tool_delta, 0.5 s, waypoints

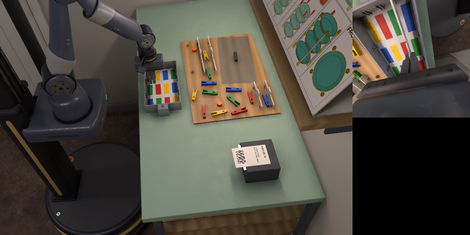R -181 1022 1037, 0 100 0, -100 0 -7, 2. Base. Camera 1922, -6 77 63, 100 8 0

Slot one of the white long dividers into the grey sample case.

R501501513500500500498 B500500500
